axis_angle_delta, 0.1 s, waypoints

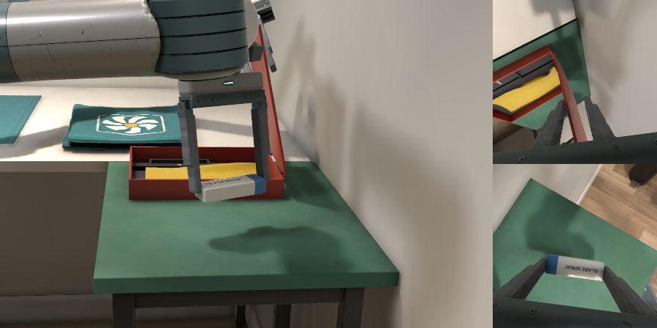R 541 -201 890, 8 -23 -97, -96 -27 -1, 110. L 679 140 1007, 12 -74 -66, 90 -20 39, 38. Base. Camera 279 -1252 1255, 25 92 -30, 97 -25 4

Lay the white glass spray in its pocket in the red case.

right position: -2.2 0.7 0.0; rotation: 0.00 0.04 -1.00 6.5; gripper: 10.2
left position: 1.8 0.0 -0.4; rotation: -0.21 0.51 0.83 6.1; gripper: 3.8
base: 0.0 0.0 0.0
